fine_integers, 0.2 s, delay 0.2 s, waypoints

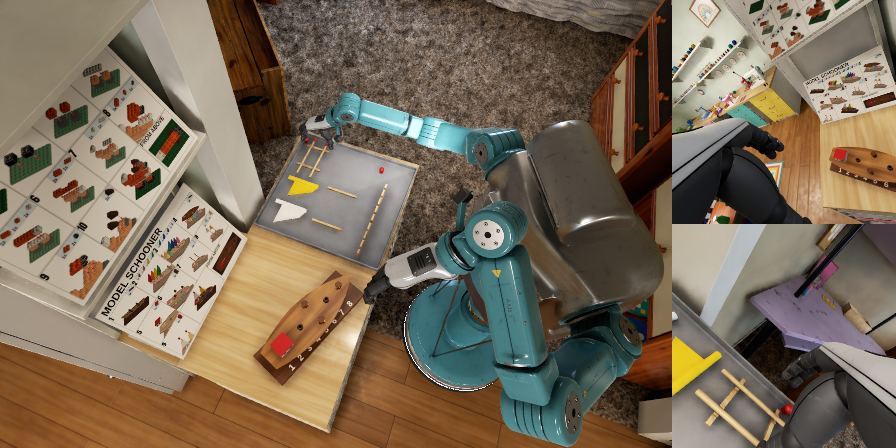R 448 -637 117, 1 0 -100, 80 -60 1, 88, tips 15 -5 124, 21 98 126, 4 98 125. L 448 71 571, 0 0 -100, -100 0 0, 96, tips 15 12 123, 21 -106 124, 4 -106 125. Base. Camera 622 282 1273, -12 -45 -88, -97 26 0
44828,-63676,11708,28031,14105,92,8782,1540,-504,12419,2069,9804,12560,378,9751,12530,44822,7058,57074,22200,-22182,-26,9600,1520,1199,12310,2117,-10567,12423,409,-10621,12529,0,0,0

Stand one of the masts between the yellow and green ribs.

44828,-63676,11108,28030,14106,90,5032,1541,1751,12426,2070,7992,12552,380,7868,12528,44732,7026,57161,22221,-22208,-16,9600,1520,1199,12310,2117,-10567,12423,409,-10621,12529,8,23,3
